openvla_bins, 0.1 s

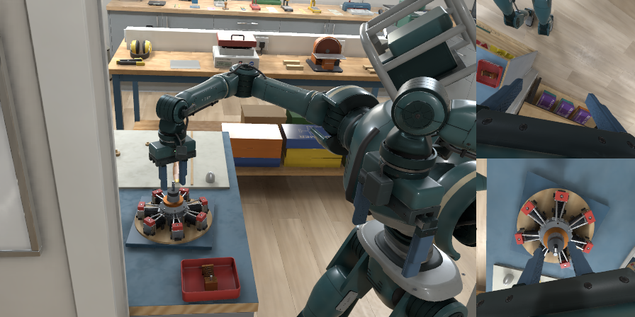R -171 63 1150, -6 88 47, -82 23 -53, 43. L 211 119 633, -6 88 47, 34 46 -82, 110. Base. Camera 743, 6 -88 -47

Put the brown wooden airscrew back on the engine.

128 119 125 128 128 128 106 128 128 128 128 128 128 255 128 128 128
